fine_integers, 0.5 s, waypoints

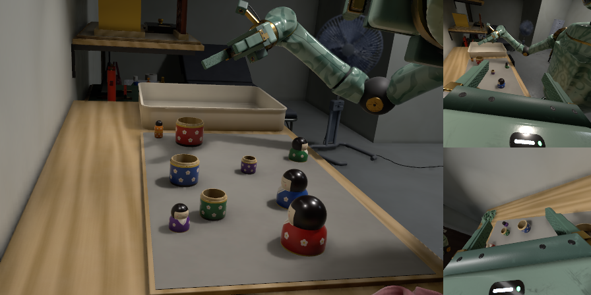R 669 -195 245, 51 80 -31, 69 -59 -42, 110. L 378 268 359, 6 -99 -12, -99 -5 -10, 110. Camera 464 762 367, 19 -93 -32, -97 -22 7
66876,-19465,24459,-19739,-5603,-11149,11000,37781,26802,35936,13020,-13454,12585,11000

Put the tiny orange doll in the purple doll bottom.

76562,-17207,17961,-24598,-3924,-9480,11000,37757,26787,35931,13013,-13457,12591,11000
